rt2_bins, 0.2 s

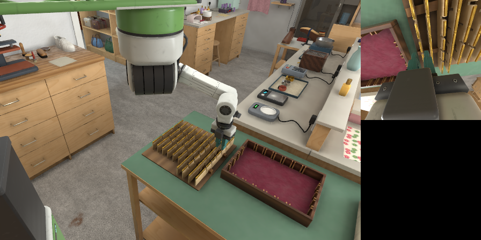R 688 103 929, 8 4 -100, -42 91 0, 18. Base. Camera 151 -481 1616, 39 71 -59, 89 -45 4

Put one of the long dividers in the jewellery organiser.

0 128 129 126 127 129 130 207 128 128 128
